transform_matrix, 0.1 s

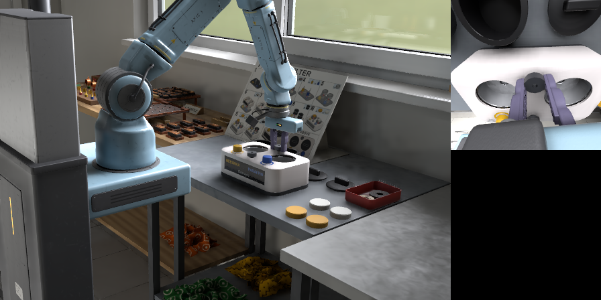R 503 -72 94, 0 0 -100, 18 -98 0, 24. Base. Camera -598 -1191 556, 61 74 -29, 78 -63 2
matrix: 0.984 0.177 0.001 0.503 0.177 -0.984 0.000 -0.072 0.001 0.000 -1.000 0.094; gripper: 0.024
base: 0.000 0.000 0.000

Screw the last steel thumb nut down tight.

matrix: 0.955 -0.297 0.008 0.515 -0.297 -0.955 0.005 -0.071 0.006 -0.007 -1.000 0.094; gripper: 0.016
